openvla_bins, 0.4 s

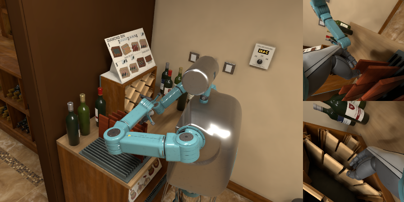R -70 -38 1745, -78 -51 36, 26 25 93, 18, tips 15 30 125, 21 63 126, 4 63 125. L -51 124 1404, -45 64 62, -53 38 -76, 18, tips 15 -31 124, 21 -63 125, 4 -63 125. Base. Camera 1053, 10 -85 -52

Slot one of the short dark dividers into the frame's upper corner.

128 128 128 128 128 128 48 128 128 128 128 128 128 128 128 128 127 137 134 128 128 128 47 128 128 128 128 128 128 128 128 128 128 128 128
